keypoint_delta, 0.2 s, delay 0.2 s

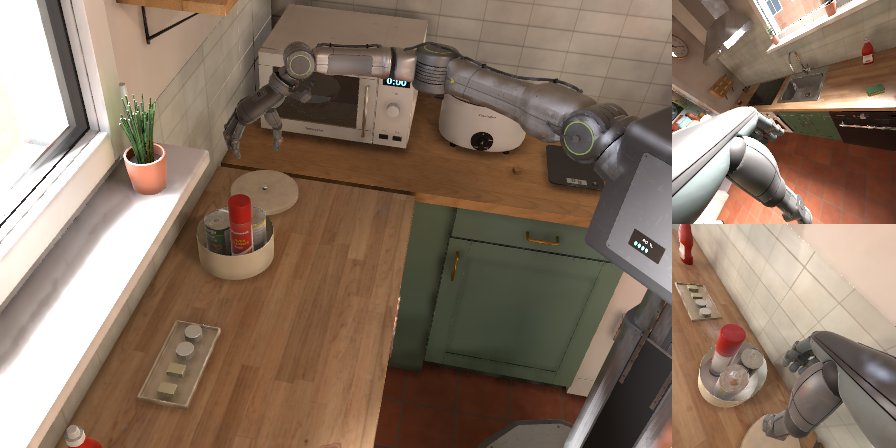R -159 934 1376, 0 100 0, -95 0 -33, 82, tips 18 5 148, 25 106 149, 4 105 149, -15 106 144, -33 114 127. L 620 605 354, 0 100 0, 83 0 56, 114, tips 18 13 147, 25 -124 148, 5 -124 149, -15 -125 145, -33 -123 122. Camera 1203, 3 65 76, 100 -4 0

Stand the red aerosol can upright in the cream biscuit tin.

R501500501500500501500501501t500500500i500500500m500500499r500500500l500495502 L500500500500500501500500501
